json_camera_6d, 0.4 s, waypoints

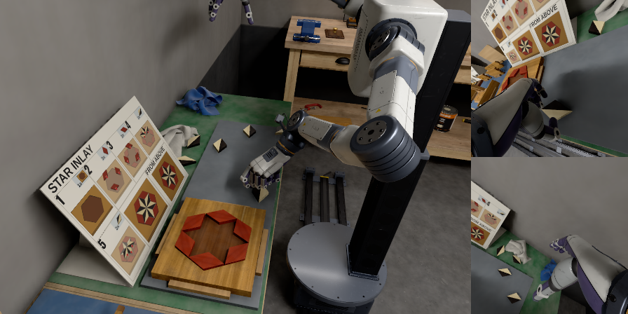R -12 -412 1043, -4 82 58, -98 -14 13, 96, tips 15 -12 123, 21 106 124, 4 106 125, -13 107 122, -28 104 102. L 74 87 1042, -4 82 58, 93 -18 32, 30, tips 16 -16 107, 16 -78 108, 6 -43 74, -10 -40 66, -21 -39 59. Camera 711, 4 -82 -58
{"right": {"position": [-0.012, -0.412, 1.043], "rotation": [-0.191, 0.562, -0.805, -0.981, -0.141, 0.135], "gripper": 0.096, "thumb": [0.015, -0.012, 0.123], "index": [0.021, 0.106, 0.124], "middle": [0.004, 0.106, 0.125], "ring": [-0.013, 0.107, 0.122], "little": [-0.028, 0.104, 0.102]}, "left": {"position": [0.074, 0.087, 1.042], "rotation": [-0.364, -0.549, 0.752, 0.931, -0.179, 0.319], "gripper": 0.030, "thumb": [0.016, -0.016, 0.107], "index": [0.016, -0.078, 0.108], "middle": [0.006, -0.043, 0.074], "ring": [-0.010, -0.040, 0.066], "little": [-0.021, -0.039, 0.059]}}

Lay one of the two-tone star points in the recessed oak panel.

{"right": {"position": [-0.012, -0.412, 1.044], "rotation": [-0.191, 0.562, -0.805, -0.981, -0.141, 0.135], "gripper": 0.096, "thumb": [0.015, -0.012, 0.123], "index": [0.021, 0.106, 0.124], "middle": [0.004, 0.106, 0.125], "ring": [-0.013, 0.107, 0.122], "little": [-0.028, 0.104, 0.102]}, "left": {"position": [0.073, 0.109, 1.058], "rotation": [-0.356, -0.550, 0.755, 0.934, -0.182, 0.308], "gripper": 0.030, "thumb": [0.016, -0.016, 0.107], "index": [0.016, -0.078, 0.108], "middle": [0.006, -0.043, 0.074], "ring": [-0.010, -0.040, 0.065], "little": [-0.021, -0.039, 0.059]}}
